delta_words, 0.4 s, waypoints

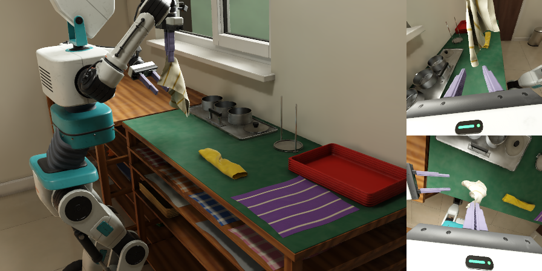R -153 367 1861, -4 100 -3, 64 0 -77, 2. L -215 527 1990, 60 50 -62, -72 0 -69, 51. Base. Camera 702, -2 35 94, 100 5 0

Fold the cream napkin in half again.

R left 1 up 1 cw 6 close 2 L right 2 up 1 near 4 ccw 1 B500500500
